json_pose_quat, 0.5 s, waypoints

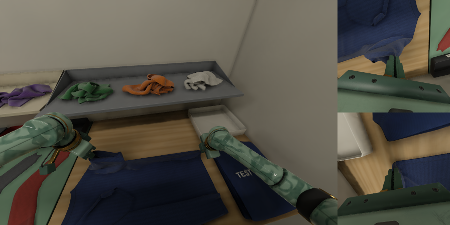R 471 -187 87, 33 6 -94, -92 -18 -33, 3. L 376 325 206, 19 3 -98, 36 93 9, 3. Base. Head 0 40. Camera 133 0 640, 76 0 -64, 0 -100 0
{"right": {"position": [0.471, -0.187, 0.087], "rotation": [0.129, -0.762, 0.625, -0.110], "gripper": 0.003}, "left": {"position": [0.376, 0.325, 0.206], "rotation": [0.090, 0.190, 0.977, 0.031], "gripper": 0.003}, "base": [0.000, 0.000, 0.000], "head": [-0.001, 0.699]}

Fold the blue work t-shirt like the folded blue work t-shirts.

{"right": {"position": [0.450, -0.189, 0.072], "rotation": [0.166, -0.754, 0.620, -0.138], "gripper": 0.006}, "left": {"position": [0.339, 0.320, 0.180], "rotation": [0.046, 0.346, 0.937, 0.023], "gripper": 0.006}}
